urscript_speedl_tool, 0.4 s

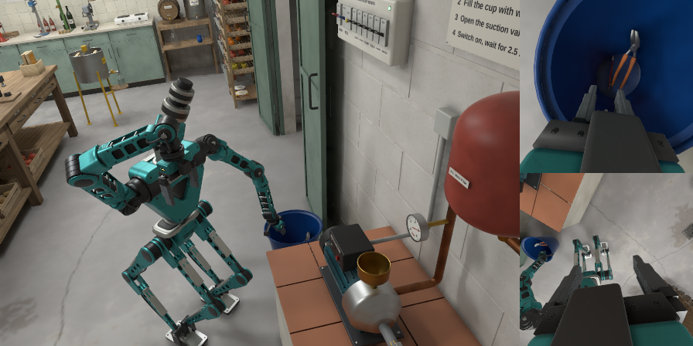R -297 629 938, 0 100 0, -56 0 -83, 94. L -25 1458 1691, 24 90 36, 70 9 -71, 36. Camera 1744, -5 53 85, 99 10 0

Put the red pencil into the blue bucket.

speedl(in_tool([0.000, 0.000, 0.000, 0.00, 0.00, 0.00]), a=5) # right
rq_move(0) # right
speedl(in_tool([0.138, 0.004, -0.177, 0.00, 0.00, 0.00]), a=5) # left
rq_move(159) # left
